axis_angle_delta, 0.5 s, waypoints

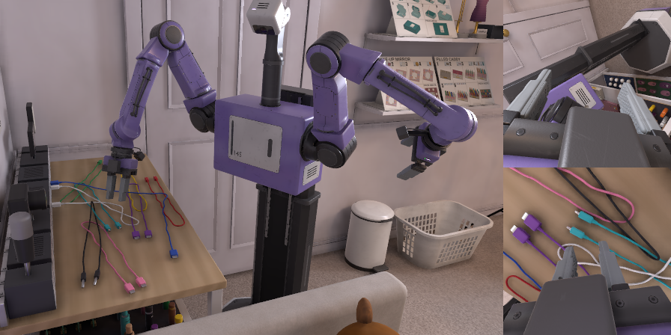R 423 -307 91, 31 11 -95, 35 -94 1, 33. L 34 438 304, -48 -56 -67, 69 24 -69, 94. Base. Camera 1177 722 675, -77 -53 -36, -59 81 5

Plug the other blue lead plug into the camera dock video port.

right position: 0.3 22.7 -0.8; rotation: 0.10 -0.10 0.99 34.1
left position: 0.0 0.0 0.0
base: 0.0 0.0 0.0
